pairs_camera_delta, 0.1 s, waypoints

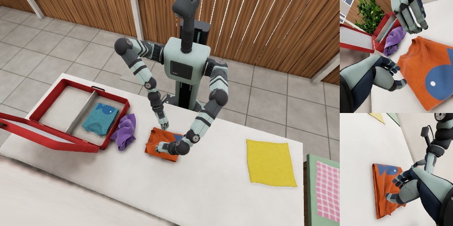R -32 66 1074, 1 48 88, 40 80 -44, 32, tips 13 17 104, 18 62 106, 3 62 105, -11 62 102. L -29 208 1005, -1 49 87, 94 30 -16, 28, tips 13 -20 104, 17 -60 105, 4 -62 105, -10 -62 102. Base. Camera 1082, 0 -48 -87

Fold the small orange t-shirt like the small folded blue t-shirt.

R: position x=+47 y=+30 z=-1 rotation rx=+0.2 ry=+7.6 rz=+13.7 grip=+1 thumb thumb_x=+0 thumb_y=+0 thumb_z=+0 index index_x=+0 index_y=+0 index_z=+0 middle middle_x=+0 middle_y=-1 middle_z=+0 ring ring_x=+0 ring_y=-1 ring_z=+0 | L: position x=+28 y=+13 z=+9 rotation rx=-0.1 ry=+0.7 rz=+1.2 grip=+4 thumb thumb_x=+0 thumb_y=+3 thumb_z=+1 index index_x=+0 index_y=-2 index_z=+1 middle middle_x=+0 middle_y=+0 middle_z=+1 ring ring_x=+0 ring_y=+0 ring_z=+0 | base forward=+0 left=+0 turn_left=+0.0
